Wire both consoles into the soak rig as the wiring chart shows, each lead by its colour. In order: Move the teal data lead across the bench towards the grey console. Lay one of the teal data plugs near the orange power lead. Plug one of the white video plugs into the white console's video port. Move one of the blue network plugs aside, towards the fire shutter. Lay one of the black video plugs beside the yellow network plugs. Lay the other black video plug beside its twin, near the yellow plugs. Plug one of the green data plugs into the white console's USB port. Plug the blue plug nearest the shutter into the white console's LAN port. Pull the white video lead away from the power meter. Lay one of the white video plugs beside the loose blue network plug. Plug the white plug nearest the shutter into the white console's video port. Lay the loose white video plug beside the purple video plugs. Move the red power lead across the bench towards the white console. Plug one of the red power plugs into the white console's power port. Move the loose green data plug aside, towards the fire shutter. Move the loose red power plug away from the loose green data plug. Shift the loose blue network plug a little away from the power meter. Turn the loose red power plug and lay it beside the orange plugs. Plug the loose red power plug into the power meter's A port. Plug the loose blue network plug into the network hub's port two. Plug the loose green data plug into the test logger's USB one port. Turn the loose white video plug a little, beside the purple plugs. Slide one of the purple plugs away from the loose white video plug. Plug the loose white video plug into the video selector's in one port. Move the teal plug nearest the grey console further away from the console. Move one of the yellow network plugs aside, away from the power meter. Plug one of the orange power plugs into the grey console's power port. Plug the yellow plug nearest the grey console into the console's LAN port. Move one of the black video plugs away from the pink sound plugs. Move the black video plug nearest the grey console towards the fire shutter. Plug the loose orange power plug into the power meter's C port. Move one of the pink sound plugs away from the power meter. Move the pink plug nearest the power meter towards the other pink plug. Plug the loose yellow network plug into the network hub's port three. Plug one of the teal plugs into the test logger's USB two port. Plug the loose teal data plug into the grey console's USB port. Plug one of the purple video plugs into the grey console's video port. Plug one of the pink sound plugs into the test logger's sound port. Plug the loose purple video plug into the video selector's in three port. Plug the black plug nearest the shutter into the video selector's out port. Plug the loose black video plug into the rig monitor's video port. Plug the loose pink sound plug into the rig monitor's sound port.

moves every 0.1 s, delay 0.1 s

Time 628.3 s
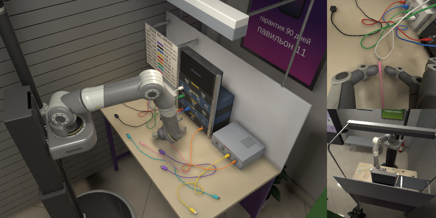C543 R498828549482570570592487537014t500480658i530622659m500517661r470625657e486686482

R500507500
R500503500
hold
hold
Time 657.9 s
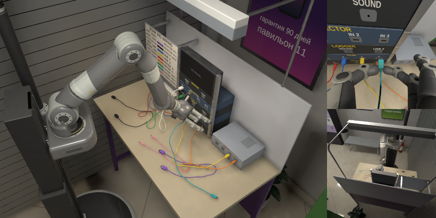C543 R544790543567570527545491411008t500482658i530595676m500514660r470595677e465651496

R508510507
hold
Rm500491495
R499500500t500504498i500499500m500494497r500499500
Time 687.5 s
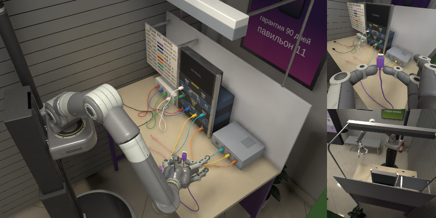C543 R520754439530536588595493470012t500478658i530594676m500513661r470595676e450656422

hold
R501509504500503500500
R502520509500506500500
R505528514500509500500
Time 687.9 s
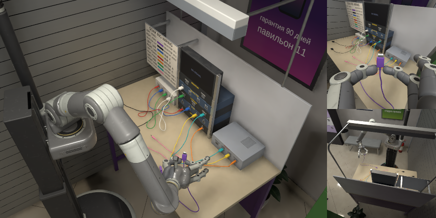C543 R520757440533536588594493468012t500478658i530595676m500513661r470595676e451656422

R507532516498511500500t500505498i500501500
R508535517497512501500m500491495
R509535517497513501500t500506497m500490494
R511535517497514501500t500507496i500499501m500489493
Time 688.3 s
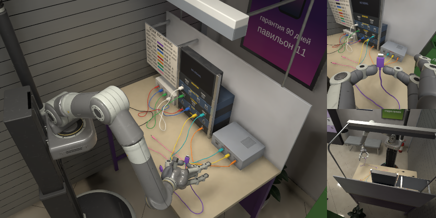C543 R524771447546538580588493453012t500478659i530596676m500513661r470595676e455659424

R513535515496515502500t500508496m500488493
R515534513495516502500t500509495m500486492
R516534512495516503500
R518533511495516503500
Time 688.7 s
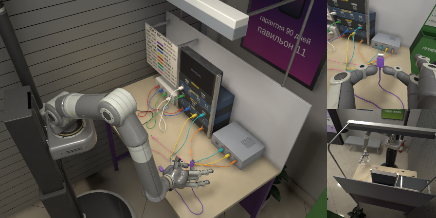C543 R531787453562543566575492434012t500478659i530595676m500513661r470595676e460664426

R520533509494517504500
R523531507494518505500
R524530506494518505500
R525529505495518505500
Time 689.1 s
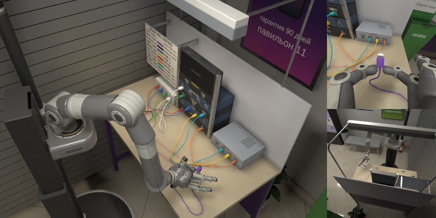C543 R540802456573551545557491418012t500478659i530595677m500513661r470595676e467669431

R526528504495518506500
R528527503495517506500
R530526502495516506500
R529524501495515507500e519513539
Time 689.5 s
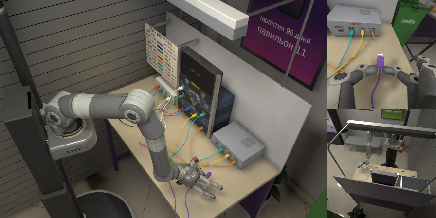C543 R552815457576561523536489407012t500478659i530595677m500513661r470595676e475676441

R528521500496514507500e517512540
R525516500497511505500
R520513500497508504500
R517511501498505502500
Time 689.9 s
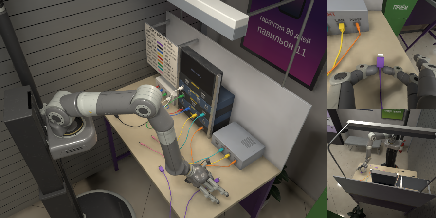C543 R563825457573568507520488403012t500478659i530595677m500513661r470595676e482683454

R514511502
R509510501m500488494r500499501
R505508501t500508496m500489494
R502509501m500488493
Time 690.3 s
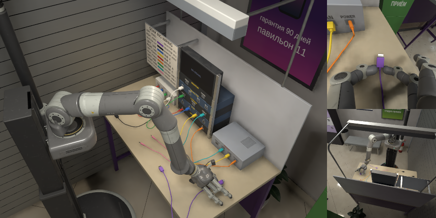C543 R568829458572569503518486403012t500478659i530595677m500513661r470597675e485688459

R502509500t500509495m500486492
R501508499r500496502
hold
hold
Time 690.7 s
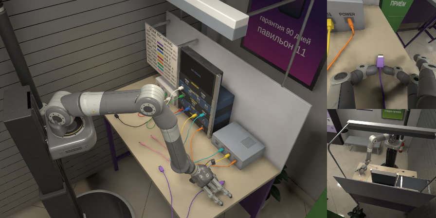C543 R568830458572569501517483403012t500478659i530595677m500513661r470599674e486689462

R501511498506498501500m500487493
R501514497508498501500t500508496m500489494
R500514496t500507497m500490495
R500514496508499502500t500506497m500491495
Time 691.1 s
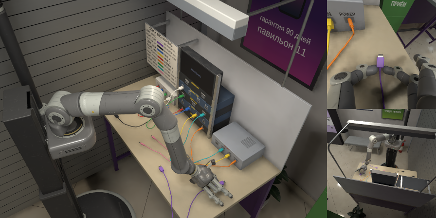C543 R568830458573569501518483403012t500478659i530595677m500513661r470601673e486690461

hold
Rt500505497m500492496
Rt500504498m500494497r500495503
Rt500501499m500498499r500498501
Rt500499500m500501500r500499500
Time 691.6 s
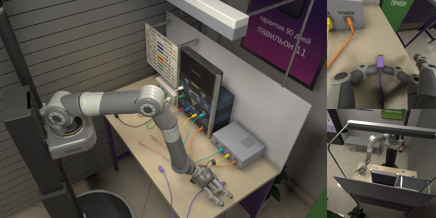C543 R569830458572569501518483403012t500478659i530595677m500513661r470602673e486690462

R499513497t500498500m500502500r500499500
Rt500496500m500504500
Rt500495500m500505500r500498502
Rt500498500i500515492m500507500r500509496
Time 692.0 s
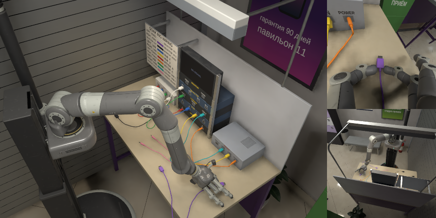C543 R569831458572569501518483403015t500476659i530595677m500515661r470605670e486690462

Rt500501499i500522487m500505499r500511494
Rt500502499i500522486r500513491
Rt500502500i500515489r500509492
Rt500502501i500509493r500509492
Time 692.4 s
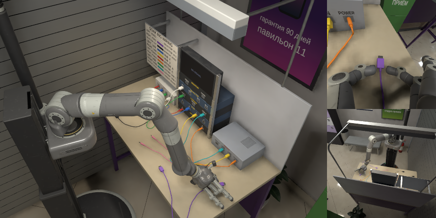C543 R569832458572569504519486403023t500475657i530614665m500521660r470618663e486691459

R499507497i500506495r500509492
R500506497t500502502r500507493
R501506497t500501502m500499500r500504496
R501507497r500502498
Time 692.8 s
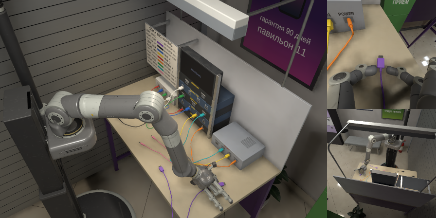C543 R569832458571570507519490402021t500477657i530624658m500522660r470629653e485691455

Rr500501499
Rt500499503r500499501
Rr500498503
Rr500496504
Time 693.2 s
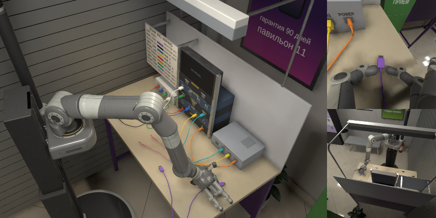C543 R569832458571570507519491402019t500478657i530624658m500521660r470630651e485692454

Rt500502502m500496500r500494506
Rt500503501m500495500r500495505
Rt500504501m500495500
Rm500495500
Rt500498501m500499500
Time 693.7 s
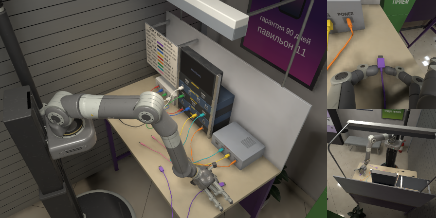C543 R569832458571570507519490402013t500480657i530624657m500517660r470628653e485692455

Rt500499500i500499501m500496498r500495505
Rt500501500i500495504m500495497r500491508
Rt500501500i500492507r500490509
Rt500502500i500492506r500491508
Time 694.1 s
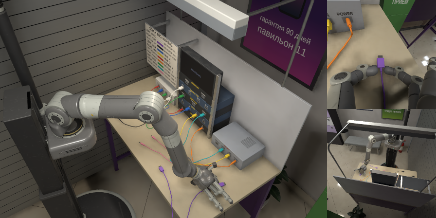C543 R569832458571570506518490402013t500480656i530621660m500516660r470627655e485692455

Ri500492506m500495498
R500507500501499500500i500493505
Ri500495503m500496498r500495505
R500506499503499500500t500501500i500501499m500499499r500498501
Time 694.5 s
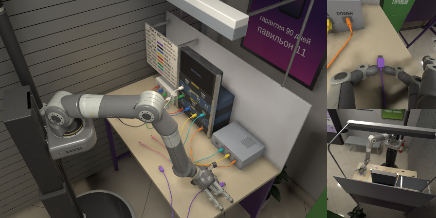C543 R569832458571570506518489402013t500480656i530612667m500516660r470626656e485692456

R500506499504499501500t500499500i500505497m500501500r500500499
R501505499t500497500i500505497m500502500
Rt500496500m500504500r500499501
R502504500503501499500t500495501m500504500
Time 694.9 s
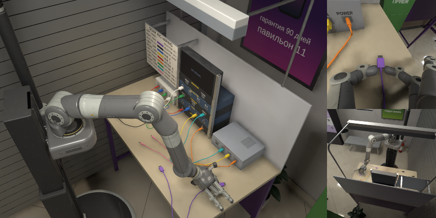C543 R569832457571570506519490402015t500479656i530616665m500517660r470626656e485691455

R503503501502503499500t500495501
R503505502t500496501
R501507502502501500500t500496501
R500507501t500496502r500500499
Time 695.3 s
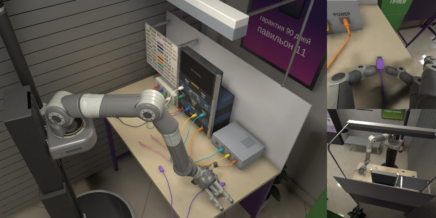C543 R570832457572570503515489402021t500476655i530616665m500520660r470626656e486692458

hold
Rt500496503
Rr500499500
Rt500501505i500509492m500496500
Rt500503504m500495500
R500508501t500503503m500495500
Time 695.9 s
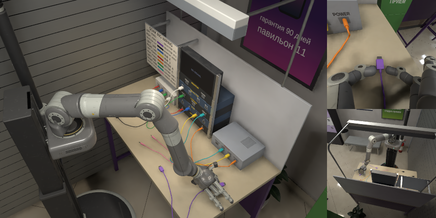C543 R570832457571570503515488402021t500476655i530617663m500520660r470625656e486692458

Rt500503502m500495500
Rt500499502m500498499r500499501
Rt500500501i500495504m500495497r500496503
Ri500493506r500492507
Rt500502500i500492506m500494497r500490509
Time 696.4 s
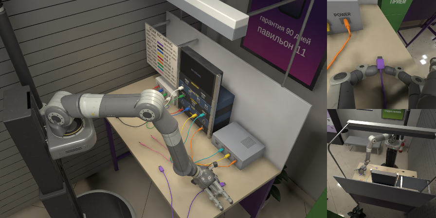C543 R570832458572570503515489402014t500478656i530623658m500516660r470625656e486692458

Ri500492506r500489509
Ri500492506r500488509
Ri500492505r500490508
R500508501i500492505r500493506
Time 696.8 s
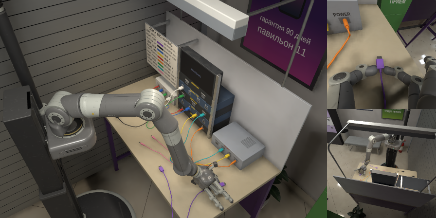C543 R570832457572570503515488402013t500478656i530613666m500515659r470623658e486692459

R500504500i500495503
R500499499i500501500
R500489500503500497500t500503500i500503498
R499479502503500493500t500504499m500494498
